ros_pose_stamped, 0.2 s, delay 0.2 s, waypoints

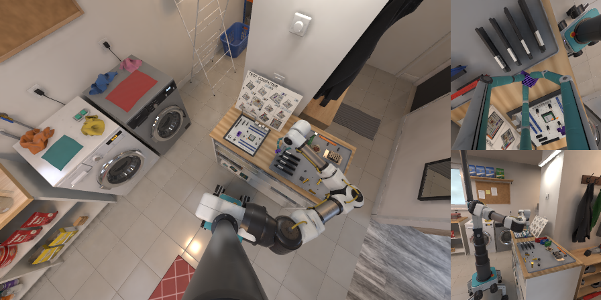R 515 -199 94, -3 1 -100, -32 95 2, 16, tips 0 -9 197, 16 8 199, -15 8 199. Base. Camera 36 11 1060, 33 14 -93, 37 -93 -1
pose: {position: {x: 0.5149, y: -0.1993, z: 0.0938}, orientation: {x: 0.163, y: -0.987, z: -0.008, w: 0.012}}
gripper: {position: 0.0162}
thumb: {thumb_x: 0.0000, thumb_y: -0.0092, thumb_z: 0.1973}
index: {index_x: 0.0156, index_y: 0.0078, index_z: 0.1988}
middle: {middle_x: -0.0150, middle_y: 0.0076, middle_z: 0.1990}
base: {forward: 0.0000, left: 0.0000, turn_left: 0.000}

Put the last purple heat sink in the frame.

pose: {position: {x: 0.5160, y: -0.1243, z: 0.0938}, orientation: {x: 0.273, y: -0.962, z: -0.012, w: 0.009}}
gripper: {position: 0.0015}
thumb: {thumb_x: 0.0000, thumb_y: -0.0021, thumb_z: 0.1949}
index: {index_x: -0.0154, index_y: -0.0001, index_z: 0.1868}
middle: {middle_x: 0.0160, middle_y: 0.0016, middle_z: 0.1860}
